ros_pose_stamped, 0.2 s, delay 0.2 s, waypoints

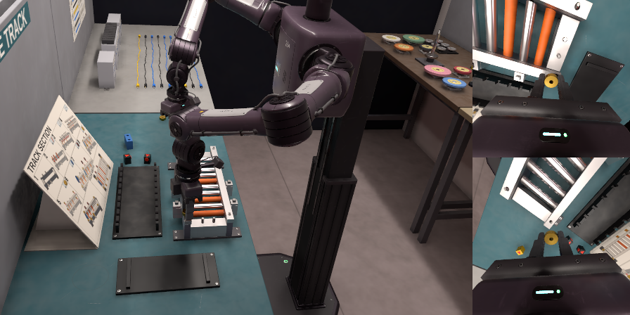R 446 -99 141, 0 0 -100, 74 67 0, 26. L 438 271 91, -1 0 -100, -22 98 0, 26. Base. Camera 533 1241 898, -19 -82 -53, -98 17 8
right_pose: {position: {x: 0.4464, y: -0.0989, z: 0.1406}, orientation: {x: -0.404, y: -0.915, z: -0.001, w: 0.001}}
right_gripper: {position: 0.0261}
left_pose: {position: {x: 0.4384, y: 0.2710, z: 0.0910}, orientation: {x: 0.112, y: -0.994, z: -0.001, w: 0.003}}
left_gripper: {position: 0.0255}
base: {forward: 0.0000, left: 0.0000, turn_left: 0.000}

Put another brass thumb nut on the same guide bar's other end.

right_pose: {position: {x: 0.4405, y: -0.0925, z: 0.1440}, orientation: {x: -0.256, y: -0.967, z: -0.001, w: 0.001}}
right_gripper: {position: 0.0179}
left_pose: {position: {x: 0.4384, y: 0.2713, z: 0.0904}, orientation: {x: 0.110, y: -0.994, z: 0.001, w: 0.000}}
left_gripper: {position: 0.0156}
base: {forward: -0.0001, left: 0.0002, turn_left: 0.001}
